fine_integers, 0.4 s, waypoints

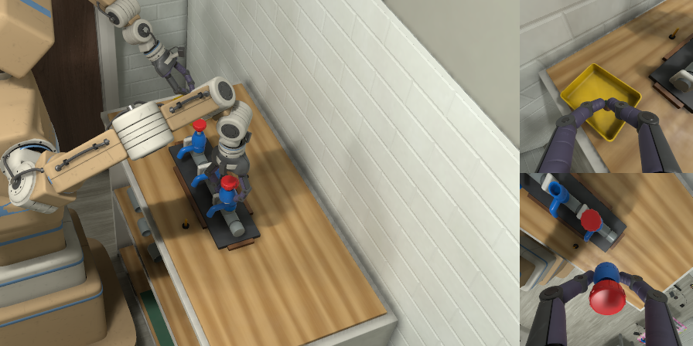R 451 -321 231, 0 0 -100, 60 -80 0, 31, tips 0 -24 145, 0 24 146. L 553 191 87, 53 -40 -74, -60 -80 0, 1, tips 0 9 146, 0 -9 146. Base. Camera -37 -1295 1512, 34 58 -74, 91 -41 10
45135,-32127,23052,29758,10011,-50,3072,0,-2370,14498,0,2361,14610,55257,19148,8723,25935,-8712,9982,143,0,868,14565,0,-935,14612,0,0,0

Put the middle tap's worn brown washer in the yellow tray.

45144,-32162,22983,29768,10014,-45,1617,0,1348,12514,0,-2833,11014,55075,19230,7523,25933,-8717,9981,0,0,122,14181,0,352,14050,39,2,-2
